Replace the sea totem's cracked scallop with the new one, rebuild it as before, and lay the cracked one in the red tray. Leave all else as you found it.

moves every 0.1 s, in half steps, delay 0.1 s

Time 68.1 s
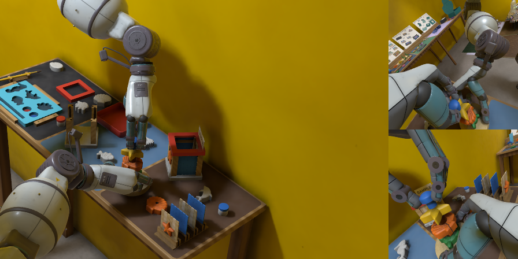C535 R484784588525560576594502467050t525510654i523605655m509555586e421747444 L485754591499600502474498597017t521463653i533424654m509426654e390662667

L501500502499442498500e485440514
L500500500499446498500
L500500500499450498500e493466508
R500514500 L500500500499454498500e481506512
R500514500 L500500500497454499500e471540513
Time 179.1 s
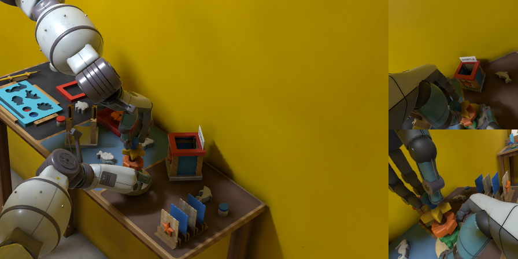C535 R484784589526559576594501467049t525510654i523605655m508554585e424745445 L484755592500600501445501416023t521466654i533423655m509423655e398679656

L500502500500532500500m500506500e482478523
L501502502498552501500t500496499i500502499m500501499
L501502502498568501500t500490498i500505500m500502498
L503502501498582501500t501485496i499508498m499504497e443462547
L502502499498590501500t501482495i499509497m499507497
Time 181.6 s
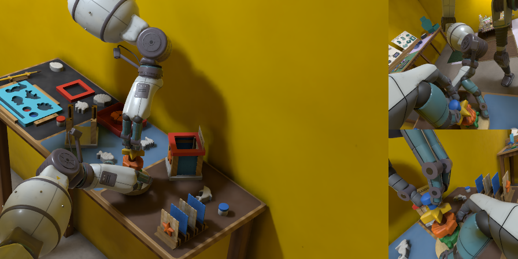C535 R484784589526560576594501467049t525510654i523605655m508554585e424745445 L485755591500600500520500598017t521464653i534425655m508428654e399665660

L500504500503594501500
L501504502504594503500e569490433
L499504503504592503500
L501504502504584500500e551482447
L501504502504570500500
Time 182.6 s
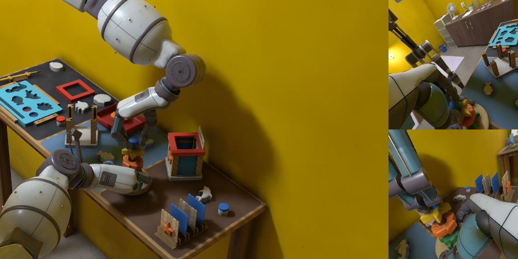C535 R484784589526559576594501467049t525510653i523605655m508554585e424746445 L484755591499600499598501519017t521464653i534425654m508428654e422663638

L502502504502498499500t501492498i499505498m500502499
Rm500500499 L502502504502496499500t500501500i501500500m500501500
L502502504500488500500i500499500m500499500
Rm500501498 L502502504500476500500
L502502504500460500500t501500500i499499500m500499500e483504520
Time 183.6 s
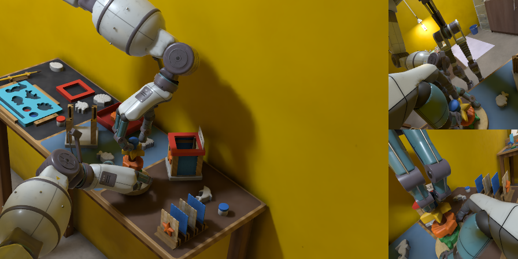C535 R484784589526559576594501467050t525510653i523605655m508555582e424746445 L485755591499600501573500568030t521470653i534418655m508420654e414665647

L503500501499402498500t500498500e421496570
L501500502497402499500t500498500
Ri499496500 L501498502496404497500e420482564
Rt494506500 L504498503498406496500
L503498501498414496500e443462543
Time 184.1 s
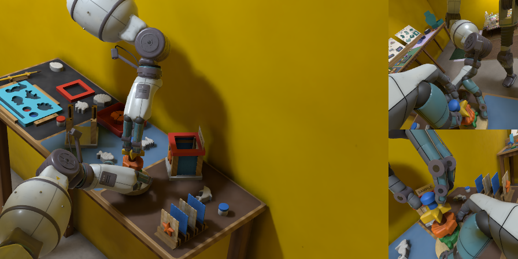C535 R484784589526559576594501467050t525510653i523605655m508555582e424746445 L485756591498600501497498600032t522468653i534416655m508416654e395663663

L500502500498428496500
Rt494507500i500495500 L503500501498440496500e480446517
Rm500500501 L503500501499444498500e496432506
Ri499495500 L503498501499448498500
Rm500500502 L497502499497454499500e494470505
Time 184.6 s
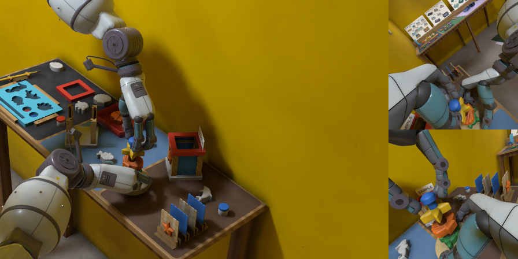C535 R484784589526559576594501467050t525510653i523605655m508555582e424745445 L485755592499600501438498579031t522468653i534416655m508416654e388650669

R502516499 L497502499497458499500e481512512
L500502500499458498500e468548516
L503500501500454500500e463568515
R502514499 L505500504502450499500
L504500503501462497500
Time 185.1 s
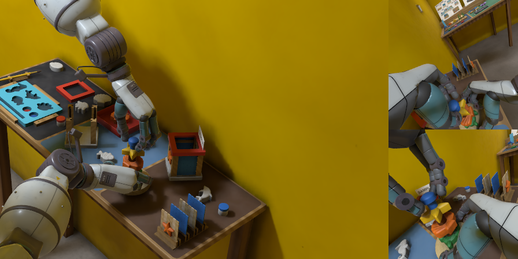C535 R484784589526559576594501467050t525510653i523605655m508555584e424746445 L485755591499600500412499548031t522468653i534416655m508416654e383654672

hold
hold
L503502501500500500500
Lt500499500i500502500
Lt500495500i500505500m501504500
L501500502i500505500
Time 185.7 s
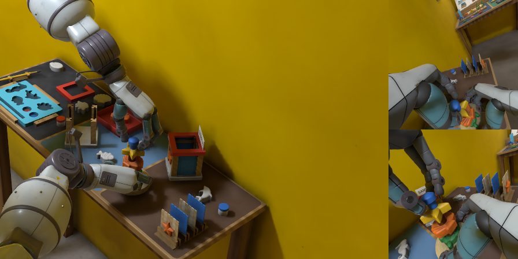C535 R484784589526559576594501467050t525510653i523605655m508555584e424745445 L485755592500600500406500533031t522468653i534417655m508416654e381660672

Lt500495500i500506500m500505500
L504500503t500501500i500506500m500505500
Li500501500m500505500
L503502501m500505500
L501504502500512500500m500505500
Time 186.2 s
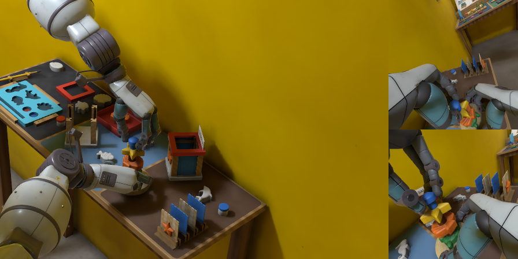C535 R484784589526559576594501467050t525510653i523605655m508555584e424745445 L485755592500600500406500533022t522466654i534423655m509423654e381660672

L500504500500528500500m500505500
L502502499500540500500t500495499i500504499m500501499
L500504500499544503500t501489498i499506499m500503498e531442491
L500504500499544503500t501484496i499509498m499505497
L503502501501544502500t502484496i498509497m499507497
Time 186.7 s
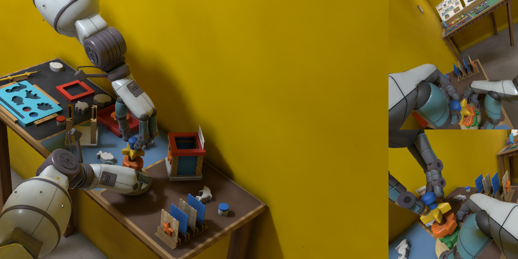C535 R484784589526560576594501467050t525510653i523605655m508555584e424746445 L485755592500600500417500555019t521464653i534423655m509426654e384652672

L503502501500546500500i498509497e503528496
L502502499498546501500
R500514500 L501502502498546501500
L502502499501554502500
L502502499501566502500
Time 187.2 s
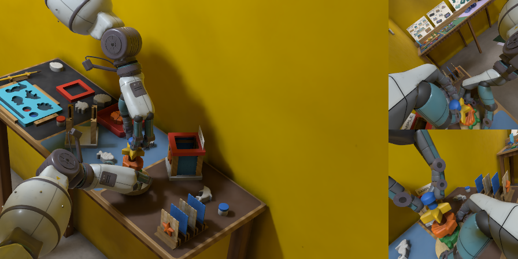C535 R484784589526560576594501467050t525510653i523605655m508555584e424746445 L485755592500600500445500583017t522463653i534424655m508428654e386656670

L502502499500578500500e542540467
L500502500500586500500
L500502500501592502500e570520448
R501514497 L500504500501594502500
L500504500501594502500e580502436
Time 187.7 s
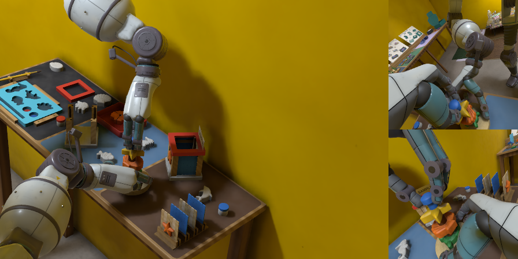C535 R484784589526560576594501467050t525510653i523605655m508555584e424746445 L485755591501600500511500599017t521463653i534423655m508428654e397666661

L500504500503592501500
L500504500505592502500e573490433
L498504501505594502500
L499504503504590503500e557486439
L499504503503578501500
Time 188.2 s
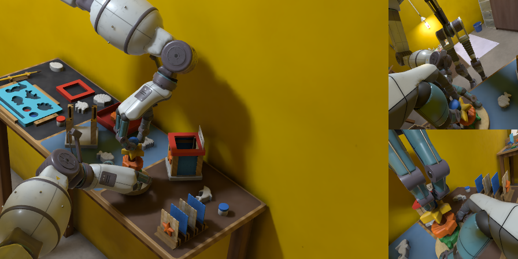C535 R484784589526559576594501467050t525510653i523605655m508555584e424746445 L485755591500600499581500558017t522463653i533424655m508428654e415666646

L500504504503560501500t500485496i499510497m500504499
L500504504503534501500t500487496i499509497m500503499
Lt500486496
Lt500485496i498509497m500504498
hold
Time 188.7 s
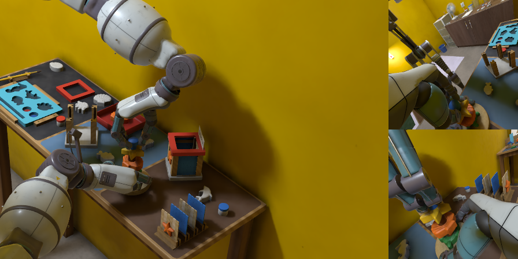C535 R484784589526559576594502467050t525510654i523605655m508555584e424746445 L484755591499600499598501518017t522463653i534424655m508428654e421664638

L501502502500500500500
hold
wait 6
L501502502500498500500t500486496m500503499
L502502504502492499500t500494499i500504499m500501500
L502502504502482499500t500501500i500499500m500500499
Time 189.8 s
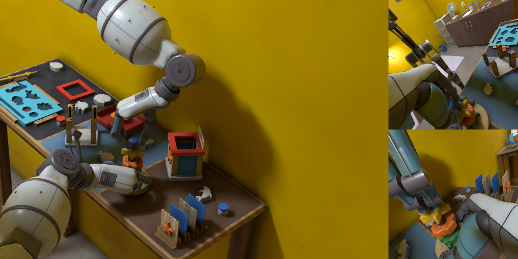C535 R484784589526559576594502467050t525510654i523605655m508555584e424746445 L484755591500600499598501520017t521463653i534424655m508428654e421664639

L502502504500470500500m500499500
L502502504500452500500t501501500
L504504503500434500500i500499500m500499500e466510535
L503502501500418500500t501502500i500498500m500499500
L503502501498410501500t500505500i500493500m500494500e443508559
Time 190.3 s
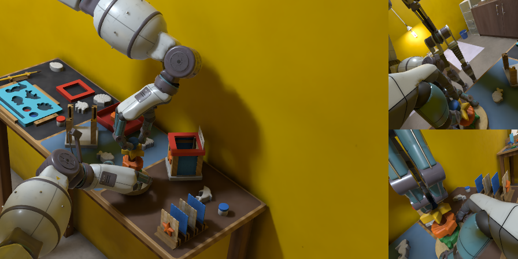C535 R484784589526559576594502467050t525510653i523605655m508555584e424746445 L485755591500600501582500557022t521465653i534422655m508425654e416666644

L501502502497418499500m500490500
L501502502497436499500t500502500i500496500m501492500
L503500501497464499500t500499500m501497500
L504500500497486499500t500498500i500501500
hold
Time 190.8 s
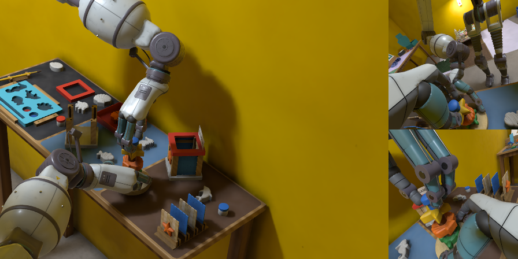C535 R484784589526560576594501467050t525510654i523605655m508555584e424746445 L484755591499600500542500591033t521469653i534416655m509416654e405668655

hold
Lt500498500i500502500m500501500
L500502500t500495500i500506500m500504500
Lt500495500m500504500
Lt500495500i500506500m500504500
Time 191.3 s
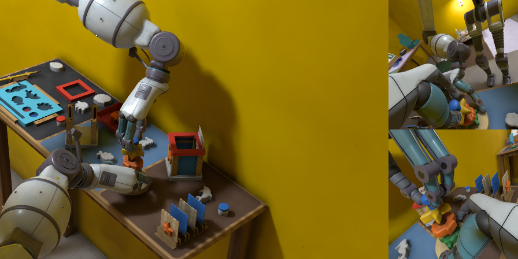C535 R484784589526559576594501467050t525510654i523605655m508555584e424746445 L485755591500600500541500591025t521465653i534420655m509419654e404668655

Lt500501500i500506500m500504500
L502502499500502500500i500501499m500504500
L502502499500514500500m500505500e512494489
L503502501500532500500m500505500
L503502501500554500500t500498499m500499500
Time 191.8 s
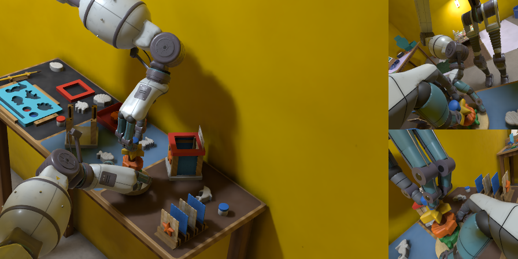C535 R484784589526560576594501467050t525510654i523605655m508555584e424746445 L484755591500600500547500588022t521466654i534423654m509425654e405668655

L500504500501570502500t501492498i499503499m500502498e552494453
L501504502503582501500t501486497i499506499m499504498
L501502502503588501500t501483496i499508498m499507497e555484445
L500502500503578501500
L500502500503562501500i499508498
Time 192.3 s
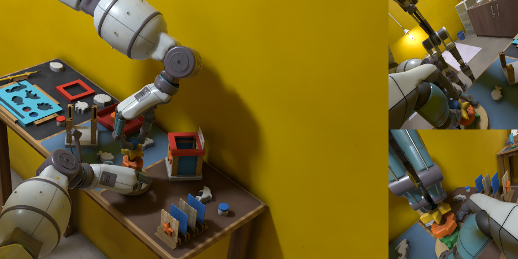C535 R484784589526559576594501467050t525510654i523605655m508555584e424746445 L484755591500600499592500540018t523463653i534424654m508426654e417666644

L500502500503536501500t499485496
hold
L500502500501504502500
hold
hold
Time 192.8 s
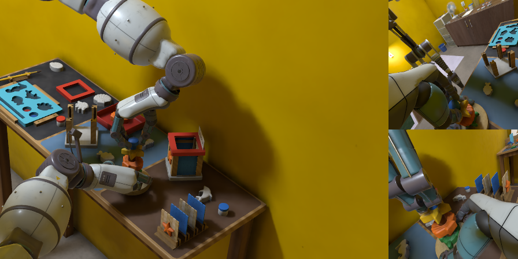C535 R484784589526559576594501467050t525510654i523605655m508555584e424746445 L484755591500600500598500519017t523463653i534424655m508426654e421665639

R502506499500500500500t495506500i499496500 L499502503500500500500t498489497i499506498m500504498
R501496497t499502500i500499500 Lt499496499i500502499m500501499
R498486492t500499500i500501500 Lt500501500i500499500m500499500
R496474484 L500502500
R490464463i500502500m500500501e506484459 Lt500501500i500499500m500499500
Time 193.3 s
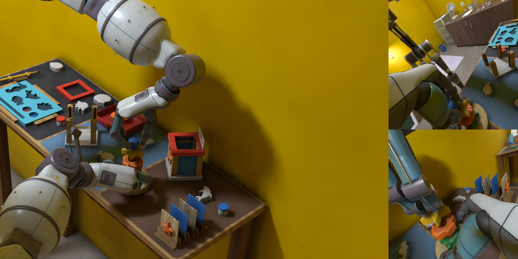C535 R484782588526559576594501467050t524510654i523605655m508555584e424746444 L484755591500600500598500519020t523464653i534423655m508425654e421665639

R480458443t499499500i499502500m500500505e504478437 L500500500t500501500i500499500m500499500
R474458423t498500500m500500507e497476420 L500494500t500503500i500497500m500497500
R469458414m500500506e488474412 L499488498t499506500i499492500m500491500e501488502
R469462413t498500500i499500500m500500504e486470408 L500478500t499509500i499490500m501487500e500482504
R470466416e486466412 L498464501500498500500t499510500i500489500m501487501e497476508
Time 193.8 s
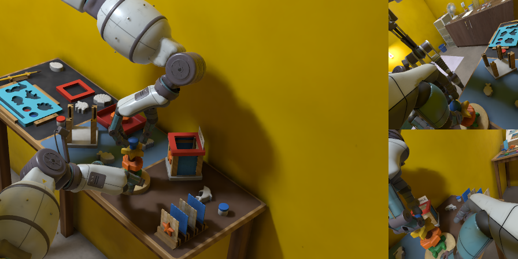C535 R478770571526559576594501467051t523509654i522607655m508554591e424741428 L484753591500600500598500519031t523469653i534416655m508418654e421664639

R474478432 L489452501500492500500t499511500i500490500m501489501
R482484453 L479444499500484500500t499510500i500491500m500491500
R491492478 L471448501500476500500t499505500
L465462502498470501500
L459474503498466501500e457488547
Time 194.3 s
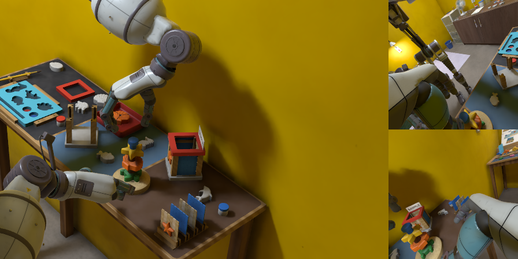C535 R473765558526559576594501467052t522509654i521607655m508554593e421734412 L480740591501600501595499531059t521482653i534403655m509402654e416657645

R500502500 L458474501498464501500e453486549
L460470500498464501500e452486547
L460472500498464501500
L462472500498466501500
L464474500498468501500
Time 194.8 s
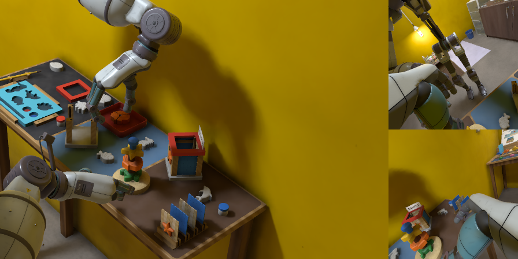C535 R473765558526559576594501467051t522509654i521607655m508554593e421735412 L470733591501600501580499559060t521482653i534402655m509402654e404654658

L471482501498476501500
L480488501498484501500
L491494500498492501500
hold
hold
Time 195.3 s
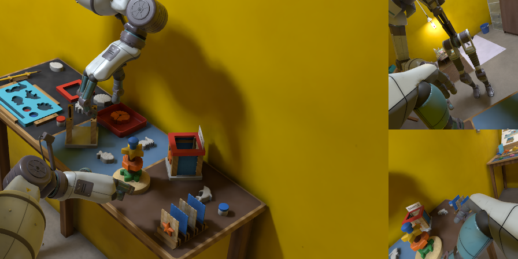C535 R473765558526559576594501467051t522509654i521607655m508554593e421735412 L464729591500600500570499572060t521482653i534402655m509402654e395652665

hold
hold
hold
hold
hold
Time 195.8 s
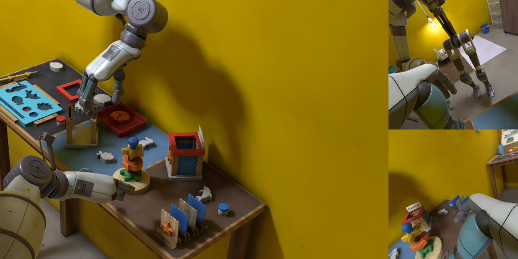C535 R473765558526559576594501467051t522509654i521607655m508554593e421735412 L464729591500600500570500572060t521482653i534402655m509402654e395653665

hold
hold
hold
hold
hold
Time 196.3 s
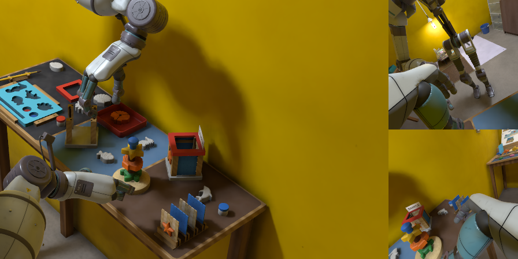C535 R473766558526559576594501467051t522509654i521607655m508554593e421735412 L464729591500600500570500571060t521482653i534402655m509402654e395653665

done
